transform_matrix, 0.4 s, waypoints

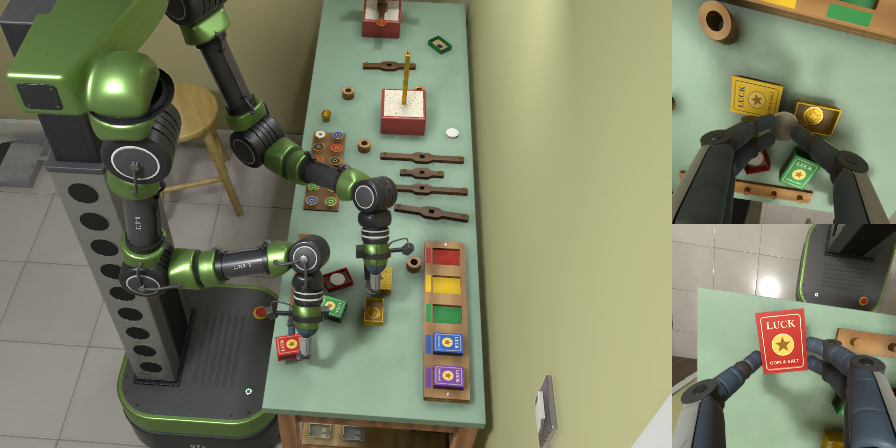R 336 -287 814, -17 -4 -98, -22 97 0, 43, tips 0 -30 145, 12 30 147, -12 30 147. L 491 -122 827, 0 1 -100, 10 -99 -1, 15, tips 0 16 145, 12 -16 147, -12 -16 147. Base. Camera 481 -1127 2259, -5 63 -77, 100 7 0
right matrix: -0.960 -0.222 -0.171 0.336 -0.219 0.975 -0.037 -0.287 0.175 0.002 -0.985 0.814; gripper: 0.043; thumb: 0.000 -0.030 0.145; index: 0.012 0.030 0.147; middle: -0.012 0.030 0.147
left matrix: 0.995 0.103 0.001 0.491 0.103 -0.995 0.013 -0.122 0.002 -0.013 -1.000 0.827; gripper: 0.015; thumb: 0.000 0.016 0.145; index: 0.012 -0.016 0.147; middle: -0.012 -0.016 0.147
base: 0.000 0.000 0.000

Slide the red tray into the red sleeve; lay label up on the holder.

right matrix: -0.960 -0.222 -0.171 0.336 -0.219 0.975 -0.036 -0.287 0.174 0.003 -0.985 0.814; gripper: 0.029; thumb: 0.000 -0.021 0.143; index: 0.012 0.022 0.146; middle: -0.012 0.022 0.145
left matrix: 1.000 -0.002 0.000 0.496 -0.002 -1.000 0.006 -0.169 0.000 -0.006 -1.000 0.815; gripper: 0.000; thumb: 0.000 0.006 0.142; index: 0.012 -0.008 0.144; middle: -0.012 -0.008 0.144
